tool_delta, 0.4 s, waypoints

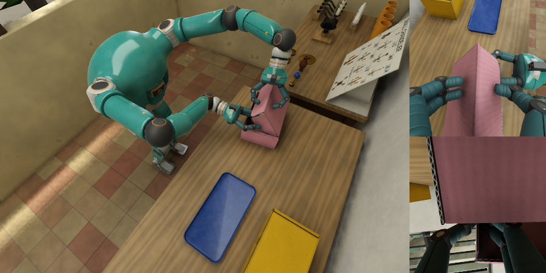R 176 676 479, 87 10 -48, 48 -2 88, 0, tips 0 -8 144, 12 7 146, -12 5 146. L 203 616 522, -18 85 -50, -91 4 40, 49, tips 0 35 130, 12 -31 130, -12 -33 130. Base. Camera 785, -5 84 54, 100 6 0

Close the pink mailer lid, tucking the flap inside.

R499500500500500500501t500520489i500484492m500483491 L496497506500500500484t500495499i500503500m500504500 B500500500
